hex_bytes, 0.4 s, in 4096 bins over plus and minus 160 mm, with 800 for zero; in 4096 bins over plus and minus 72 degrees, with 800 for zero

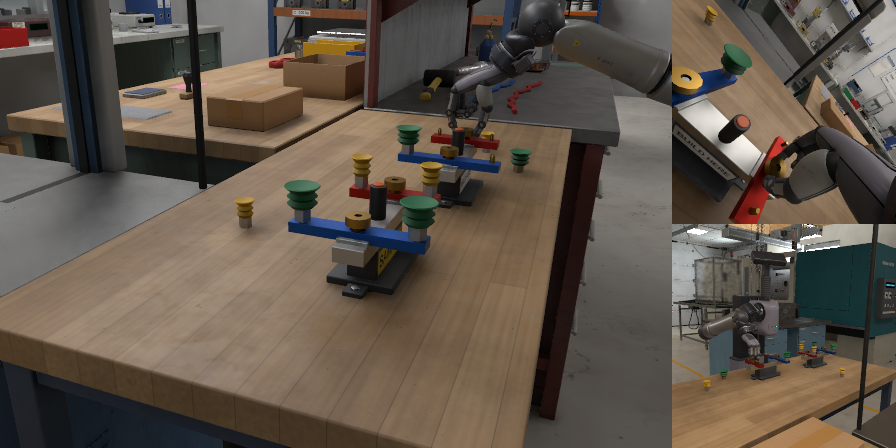R 228 230 1037, 0 100 0, -90 0 44, 12, tips 13 23 104, 14 58 106, 5 37 62, -8 34 55. Base. Camera 1204, 1 37 93, 100 -2 0

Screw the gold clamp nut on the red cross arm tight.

80B805801807800A7CFFF81188D7AA81D7767988078017DC8008017E0800800800
